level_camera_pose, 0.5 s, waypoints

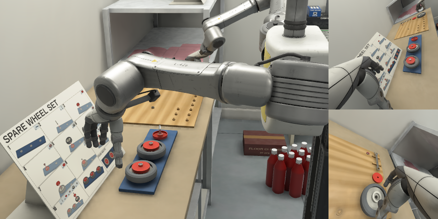R 117 634 1797, -2 100 2, -74 -2 67, 25, tips 15 22 122, 17 80 124, 7 47 80, -11 44 71. L -149 476 832, 0 100 0, 55 0 -83, 104, tips 9 10 133, 25 -112 135, 6 -113 135, -11 -113 131. Base. Camera 708, -1 41 91, 100 4 0
R529659699498600502426498567025t500500500i500500500m500500500r500500500 L463619458500600500555500417104t500500500i500500500m500500500r500500500 B500500500

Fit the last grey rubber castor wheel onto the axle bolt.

R529669699499600501426498567026r500500499 L463619458500600500555501417104
